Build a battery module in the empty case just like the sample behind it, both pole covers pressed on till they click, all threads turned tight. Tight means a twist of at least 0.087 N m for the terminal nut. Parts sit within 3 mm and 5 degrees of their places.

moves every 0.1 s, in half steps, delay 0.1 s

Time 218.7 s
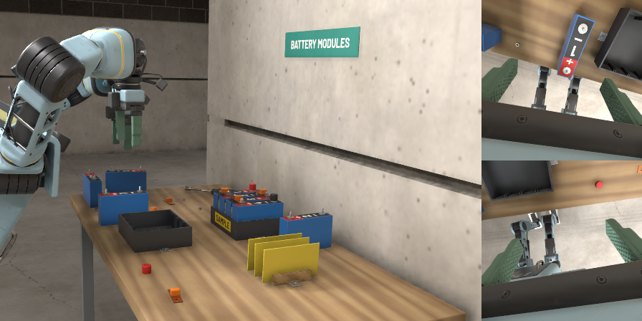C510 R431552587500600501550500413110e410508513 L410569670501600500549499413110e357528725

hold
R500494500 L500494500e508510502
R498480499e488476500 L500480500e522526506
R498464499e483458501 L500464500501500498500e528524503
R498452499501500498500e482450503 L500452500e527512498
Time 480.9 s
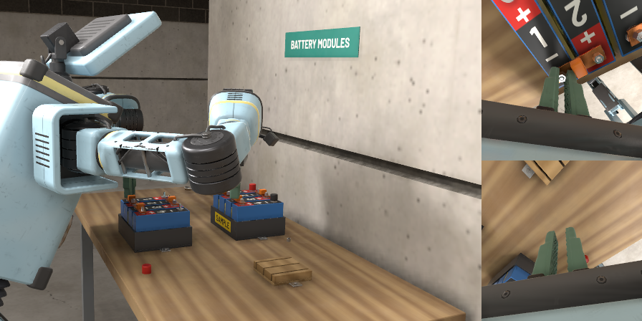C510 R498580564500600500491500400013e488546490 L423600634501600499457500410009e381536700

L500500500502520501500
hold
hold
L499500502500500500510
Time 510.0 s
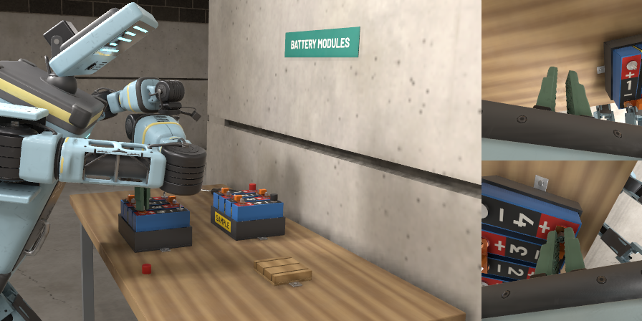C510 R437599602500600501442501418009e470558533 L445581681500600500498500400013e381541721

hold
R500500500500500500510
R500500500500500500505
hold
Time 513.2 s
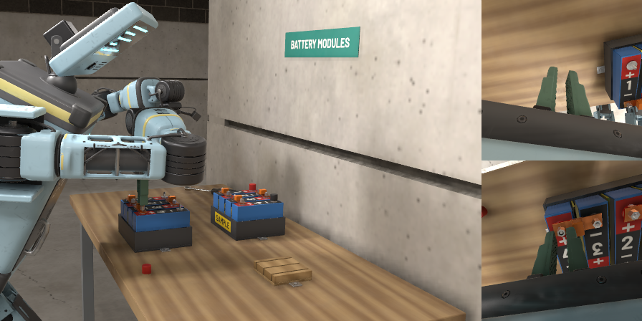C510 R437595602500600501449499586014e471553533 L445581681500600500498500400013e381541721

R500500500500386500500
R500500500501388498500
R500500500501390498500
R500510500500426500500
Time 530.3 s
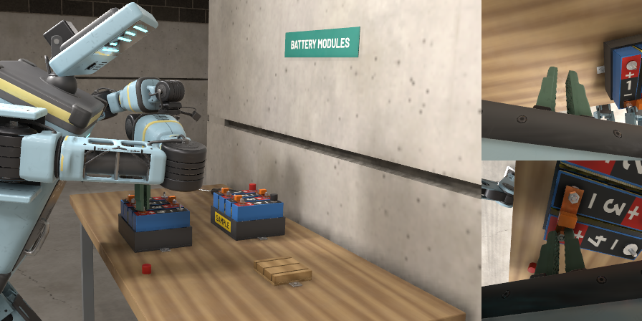C510 R437599602500600501568499573009e470556533 L445581681500600500498500400013e381541721

R499500502502614501500
R499500502502614501500
R501500503502614501500e500502500
R501500503501612503500
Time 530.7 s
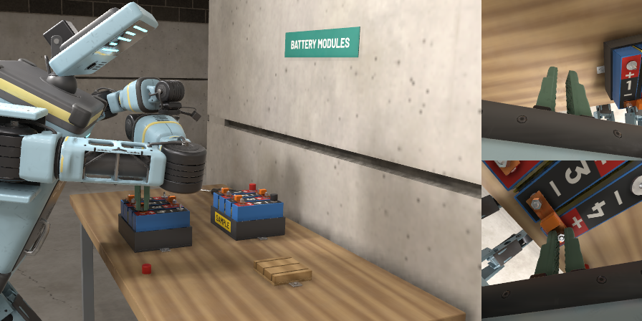C510 R437599602500600501600500496009e470557533 L445581681500600500498500400013e381541721

R501500503500612500500
R501500503500614500500
R501500503502614501500
R501500503502614501500
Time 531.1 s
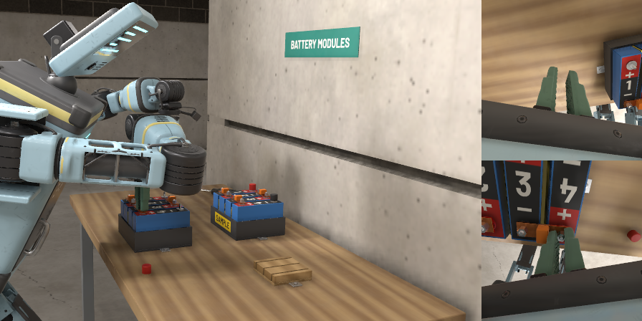C510 R437599602500600501563501422009e470558533 L445581681500600500498500400013e381542721

R501500503500614500500e500502500
R501500503500612500500
R501500503500614500500
R501500503500598500500
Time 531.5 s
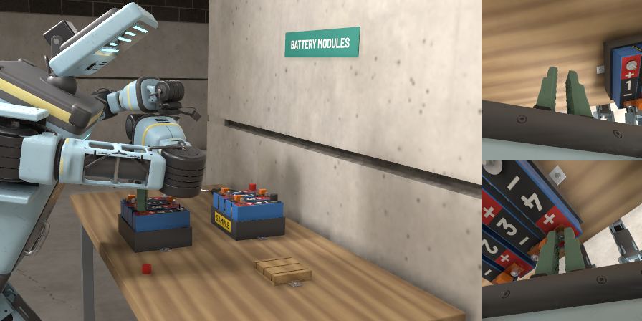C510 R437599602499600501483501401009e470559533 L445581681500600500498500400013e381542721

R501500503500552500500
hold
hold
R502500501500500500510
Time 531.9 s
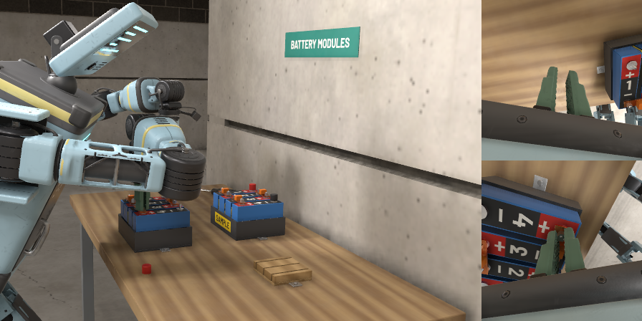C510 R437599602499600501442500419009e470561534 L445581681500600500498500400013e381542721

R502500501500500500505
hold
hold
hold
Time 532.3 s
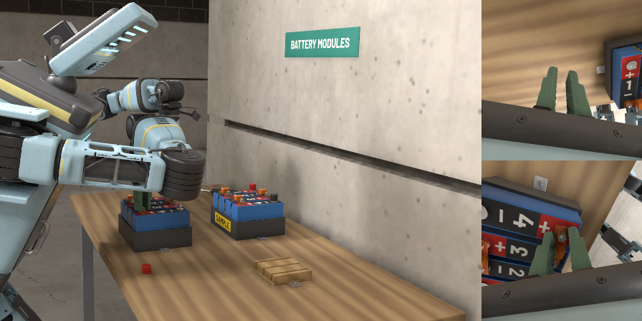C510 R437599602499600501442500419019e470561534 L445581681500600500498500400013e381542721

hold
hold
R498488499e504478498
R498474499500496500500e507450497
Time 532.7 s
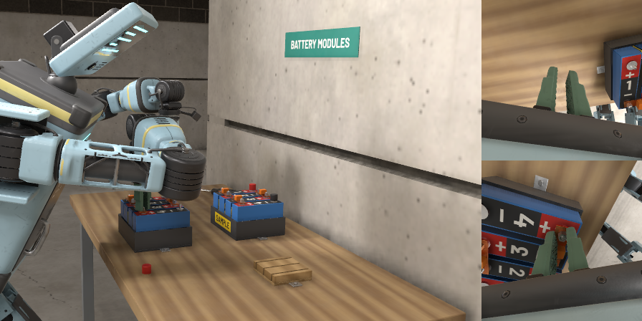C510 R437599602499600501442500419014e470561534 L445581681500600500498500400013e381542721

R500478500501462498500e507434492
R500490500502418501500e503456495
R500498500500394500500e501486498
R501502498500388500500
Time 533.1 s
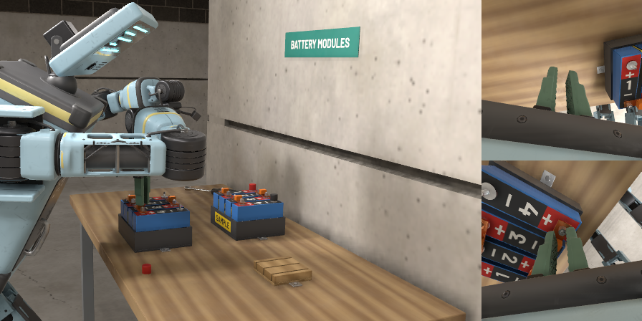C510 R437595602499600501469501405014e471550533 L445581681500600500498500400013e381542721

R500500500500386500500
R500500500500386500500
R500500500501386498500e499498502
R500500500501386498500
